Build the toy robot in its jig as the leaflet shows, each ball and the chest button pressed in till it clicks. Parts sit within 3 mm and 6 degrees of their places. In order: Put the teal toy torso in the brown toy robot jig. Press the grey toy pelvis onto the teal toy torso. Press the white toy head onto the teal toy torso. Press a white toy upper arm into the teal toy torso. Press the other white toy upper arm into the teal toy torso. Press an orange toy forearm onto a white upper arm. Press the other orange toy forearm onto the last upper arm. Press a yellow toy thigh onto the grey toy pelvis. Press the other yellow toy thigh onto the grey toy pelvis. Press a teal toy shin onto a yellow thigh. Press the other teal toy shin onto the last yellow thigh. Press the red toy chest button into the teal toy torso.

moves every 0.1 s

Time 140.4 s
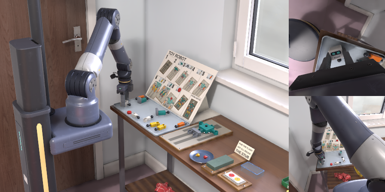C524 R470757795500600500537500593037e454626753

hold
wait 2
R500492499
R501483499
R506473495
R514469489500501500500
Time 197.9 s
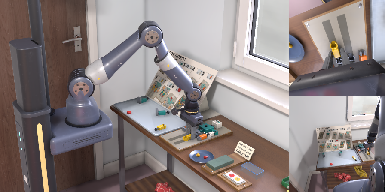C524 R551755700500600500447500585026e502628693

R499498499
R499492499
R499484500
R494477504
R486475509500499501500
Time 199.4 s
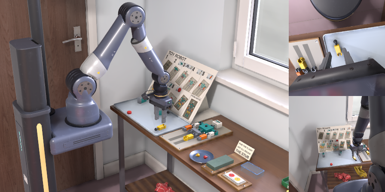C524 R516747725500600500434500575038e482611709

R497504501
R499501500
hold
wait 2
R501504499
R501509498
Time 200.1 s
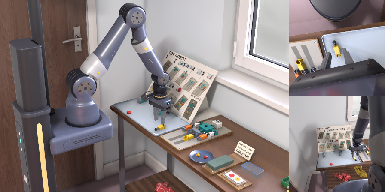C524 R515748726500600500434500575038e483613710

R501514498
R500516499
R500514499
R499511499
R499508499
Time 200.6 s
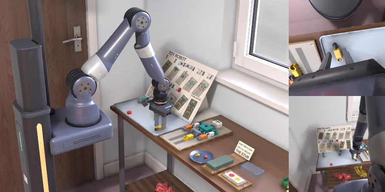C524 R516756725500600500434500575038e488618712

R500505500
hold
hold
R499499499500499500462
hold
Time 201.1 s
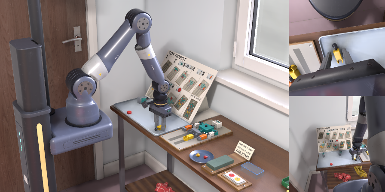C524 R516757725500600500434500575037e489619713

R499500500500500500500
hold
hold
R500500499
hold
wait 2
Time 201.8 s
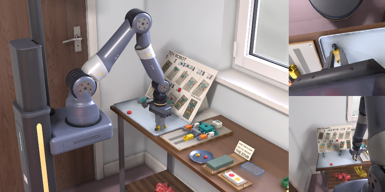C524 R516757725500600500433500574019e489619713

R499492499
R500483499
R505474497500499500500
R510472494500497500500
R514478492500490500500
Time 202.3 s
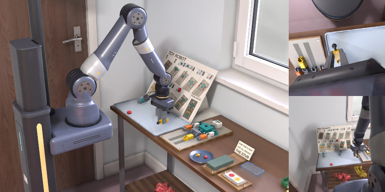C524 R518748724500600500432500573019e484613709

R516488491500481500500
R516494491500471500500
R515496491500462500500
R513497491500457500500
R513498492500455500500
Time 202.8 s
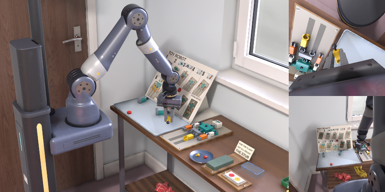C524 R527744719500600500401500515019e485612704

R512499493500454500500
R512499493501453500500
R512499493501454500500
R511500492500453500500
R511500493500453499500
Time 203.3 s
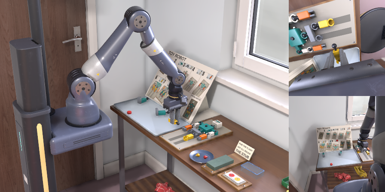C524 R533744715500600500425500433019e488614702

R511500493500453499500
R512500493500453500500
R511501494500454500500
R510501494500454500500
R509501494500454500500
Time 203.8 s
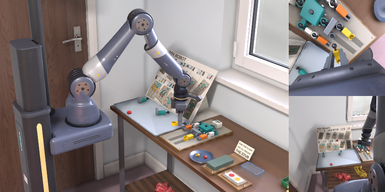C524 R539744712500600500496500400019e491616700

R510502494500458500500
R510503494500464500500
R510505494500474500500
R509506494501483500500
R506507495501492499500
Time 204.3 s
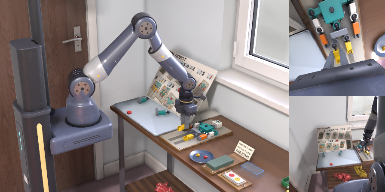C524 R545747708500600501553501415019e495620698

R504508497
hold
R500501499
hold
hold
R500504501500499501500
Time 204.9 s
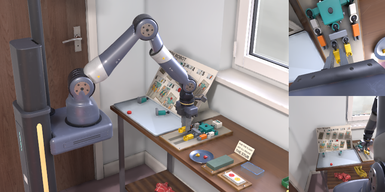C524 R546749708500600501553500415019e496621698

R500508501
R500510501
R500510500
R499510500
R499508500
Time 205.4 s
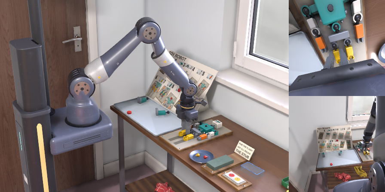C524 R546754708499600501554501416019e499625698

R499507499
R499507499
R498508499499500500500
R498509499
R498510499
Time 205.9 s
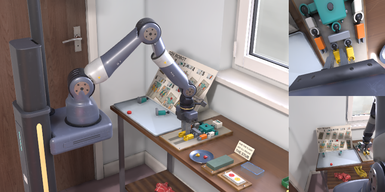C524 R546755708500600500554500416019e500626699

hold
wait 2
R499504499
R499500500500500501510
R499499500500500501507
hold
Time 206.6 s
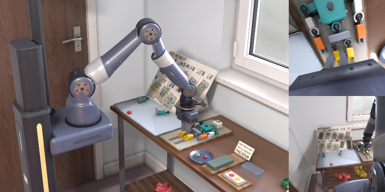C524 R546755708500600500554500416019e500626699

hold
hold
hold
R500498499
R500493499
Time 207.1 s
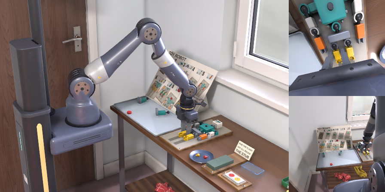C524 R546755708500600500554500416026e500626699

R499486500
R497478505
R494475513
R488480526500503500500
R484488538500506500513
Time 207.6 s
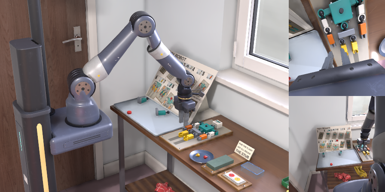C524 R543745717500600500551500414026e494619701

R481494544500508500500
R480497546500510500500
R481499546500512500500
R481500546500512500500
R480500545500511500500
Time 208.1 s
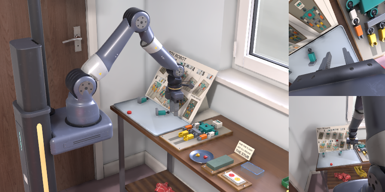C524 R533744740500600499535499406039e487618715

R480500544501511500500
R482501543501511500500
R483502540501511500500
R485505534500509500500
R489507525500505500500
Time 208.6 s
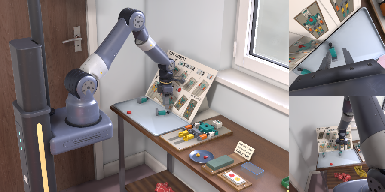C524 R524745763500600499516499401039e482621728

R493508515501502500500
R497506506501501500500
R499503501
hold
hold
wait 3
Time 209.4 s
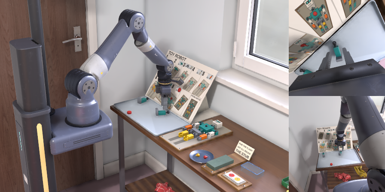C524 R522748767500600500514500401039e482624731

R500499499
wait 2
R499504500
R499508500
R499513501
R499515501
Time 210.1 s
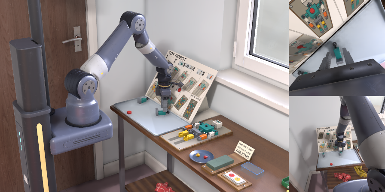C524 R522751767500600500514500401039e483626733

R499515500
R500511499
R500507499
R499504499
hold
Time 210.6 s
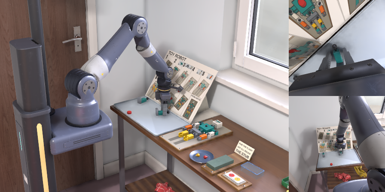C524 R522757768500600500514500401039e485630734

hold
R500499499500500500461
hold
hold
hold
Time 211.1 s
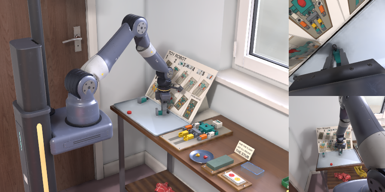C524 R522757768500600500514500401021e485630735

hold
hold
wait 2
R500492499
R500484498
R501474492
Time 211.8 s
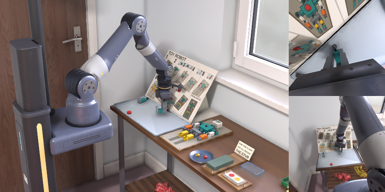C524 R522753767500600500514500401020e484628733

R503470484
R507475470500498500500
R510484457500495500500
R511492451500492501500
R511497449500491500500
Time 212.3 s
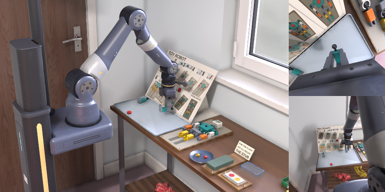C524 R527744747500600500522500403020e483618721

R512499449500491500500
R512499450500491500500
R512499449499490500500
R512500449499490500500
R512500449500490500500
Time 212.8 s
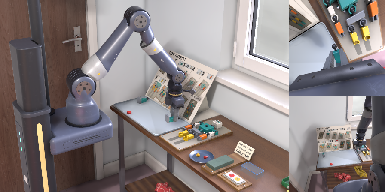C524 R533744722499600500538500407020e488615706

R512500449500490500500
R511501451499491499500
R510503454499492499500
R508506463500493500500
R507509472500495500500
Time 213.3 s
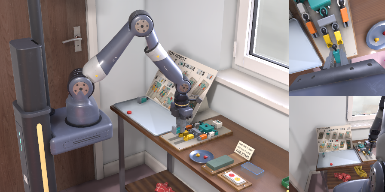C524 R539745697500600501552501415020e492616691

R504510483
R502508492
R500504498
hold
hold
hold
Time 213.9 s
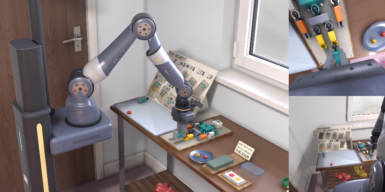C524 R540749692500600500554500416020e495618689

hold
hold
R499500501
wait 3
R501503499
R501508498
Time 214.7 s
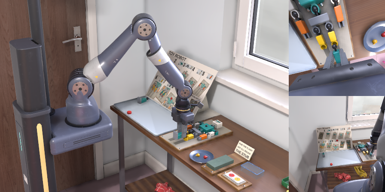C524 R540750692500600500554500416020e495619689

R500510499
R500510500
R500509500
R499508499
R499508499
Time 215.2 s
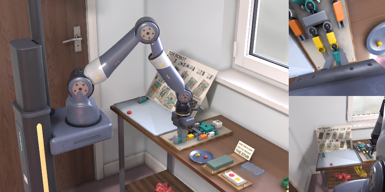C524 R540755692500600500554500416020e498622689

R499507500
R498507500
R498508500
hold
R498509500
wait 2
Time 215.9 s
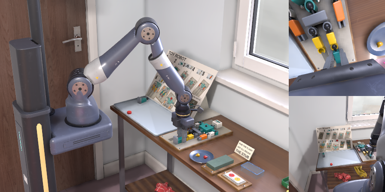C524 R540756692501600500554500416020e499623689

R499504500
R499500500500500501510
R499499500500500501507
hold
hold
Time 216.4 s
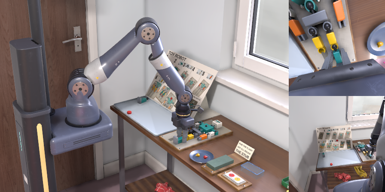C524 R540756692500600500554500416027e499623689

R500498499
R500492499
R499484501
R497477507
R493476515
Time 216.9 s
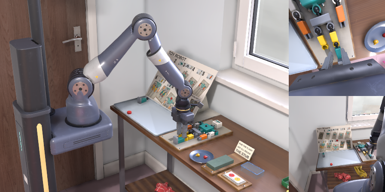C524 R540748694500600500554500416027e495619690

R488480529
R484488541500499500512
R481495547
R481499548500499500500
R481500548500498500500
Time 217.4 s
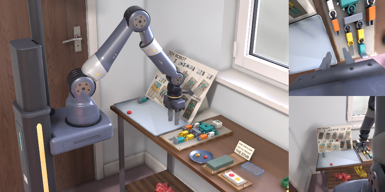C524 R531744718500600499556500417039e488614702

R481499548501497500500
R481499548501497500500
R481500547500498500500
R481500548500498500500
R482499547501497500500
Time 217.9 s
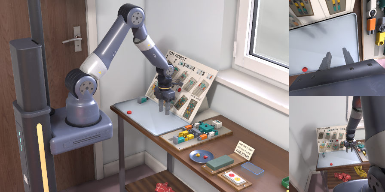C524 R521744745500600499559499420039e482614718

R482499548501497500500
R481500548501498501500
R481500548501498501500
R481499548500497500500
R481500548500497500500
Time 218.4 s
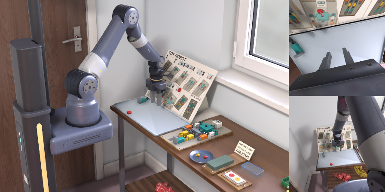C524 R510744772500600499564499423039e475618732

R482500547501498500500
R482499547501498500500
R481499548501498500500
R482501546501498500500
R483502544500498500500
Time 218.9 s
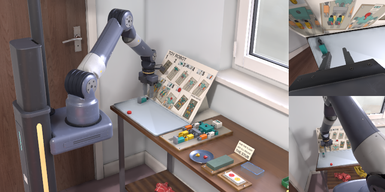C524 R502744795500600500566500425039e468626745

R485504537
R489506528501499500500
R494507516
R497507507
hold
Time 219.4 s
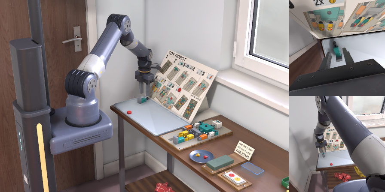C524 R497748809500600500567500426039e466633752

R499501500
hold
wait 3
R501498498
hold
R500499498
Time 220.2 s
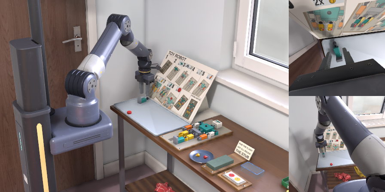C524 R497748809500600500567500426039e466633752

hold
hold
hold
R499503499
R498508499
R498512499
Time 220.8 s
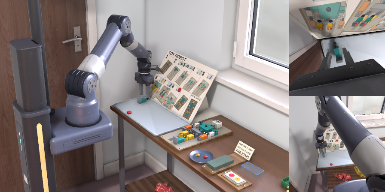C524 R496751809500600500567500426039e466635753

R499515499
R499514499
R499511499
R500507499
R500504499
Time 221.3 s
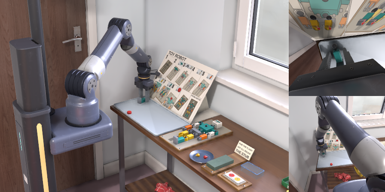C524 R496757809500600500567500426039e467639755

R500501499
hold
R500499499500500500461
hold
hold
hold
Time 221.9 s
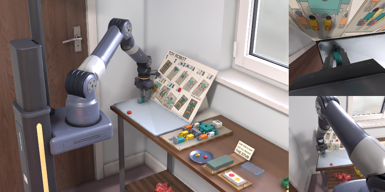C524 R496757809500600500567500426025e467639755

hold
hold
hold
hold
R500491499
R500482498
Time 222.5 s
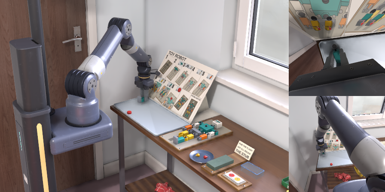C524 R496756809500600500567500426020e467638755

R502474492
R505470483
R511474468500501501500
R515484456
R518493450500502500500
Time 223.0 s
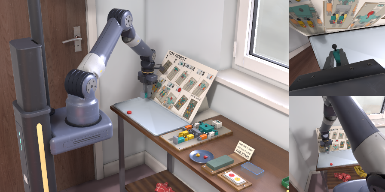C524 R502744793499600501566501425020e468625745

R517497450499502499500
R518499449499502500500
R518499449500503500500
R518499449500503500500
R518499449500503500500
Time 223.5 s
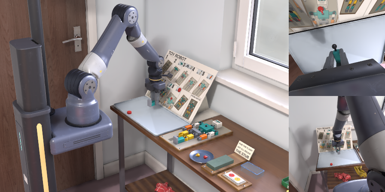C524 R511743766499600500563501422020e474618731

R518499449500503500500
R518499450499503500500
R518499449
R518500449499502499500
R517499450500503499500
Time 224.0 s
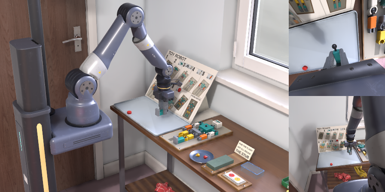C524 R521743739500600500559500419020e481614717

R518499450500503500500
R518500450500503500500
R517500450499503500500
R517501451499502500500
R517503455500502500500
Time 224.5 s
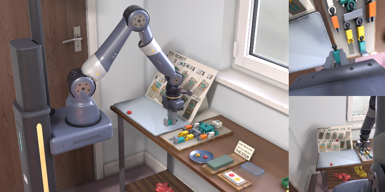C524 R531744712499600500555501416020e487613701

R514506462
R510509470
R506509483499500499500
R503508492
R501504497
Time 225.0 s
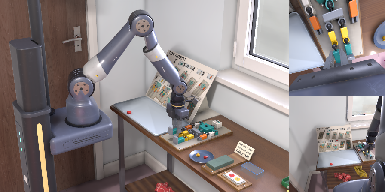C524 R535748700500600500554500416020e492616694

R500501499
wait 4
R499500501
hold
hold
hold
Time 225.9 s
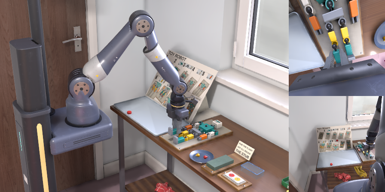C524 R535749701500600500554500416020e493617694

R500504500
R499508500
R499510500
R499510500
R500509500
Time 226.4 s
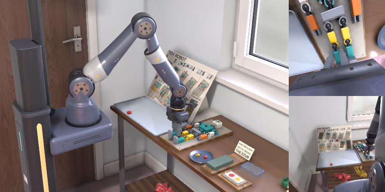C524 R535753701500600500554500416020e495619695

R500508499
R499508499
R498507500
R498507500
R498508500
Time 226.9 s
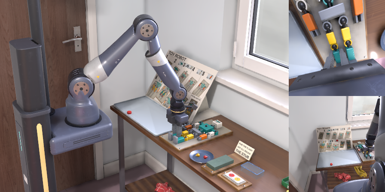C524 R535756701500600500554500416020e497621695

hold
hold
R499504500
R499500500500501501510
R499499500500501500507
R500499499500500500500
